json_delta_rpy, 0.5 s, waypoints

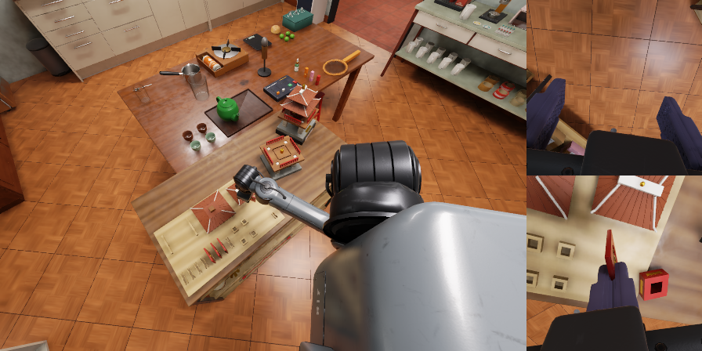R 298 -414 968, 6 -14 -99, -23 -97 12, 4. L 320 480 1028, 0 0 -100, 0 -100 0, 94. Base. Head -80 60. Camera 172 -65 1772, 9 -49 -87, -98 -18 0

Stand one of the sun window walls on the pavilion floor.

{"right": {"position": {"x": -60.1, "y": -185.6, "z": 44.5}, "rotation": {"roll": -11.2, "pitch": 5.4, "yaw": 27.7}, "grip": 0.00}, "left": {"position": {"x": 0.1, "y": 0.0, "z": 0.0}}, "base": {"forward": 0.1, "left": 0.1, "turn_left": 0.0}, "head": {"pan": 0.1, "tilt": 0.0}}
